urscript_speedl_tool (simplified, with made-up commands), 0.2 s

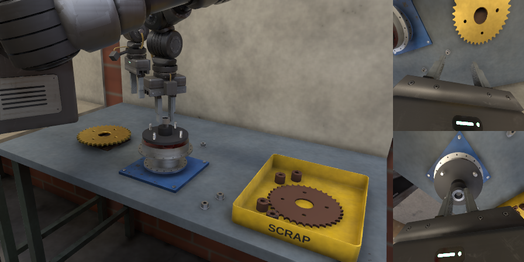R -81 302 876, 0 100 0, 86 0 51, 26. L -198 288 1097, 0 100 0, -52 0 85, 60. Base. Camera 471, 1 36 93, 100 -3 0

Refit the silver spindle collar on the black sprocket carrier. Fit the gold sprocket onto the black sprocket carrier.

right: speedl(in_tool([0.001, 0.002, 0.023, 0.00, 0.00, 0.00]), a=5)
right: rq_move(255)
left: speedl(in_tool([0.000, 0.000, 0.000, 0.00, 0.00, 0.00]), a=5)
left: rq_move(116)
set_base([0.000, 0.000, 0.00])
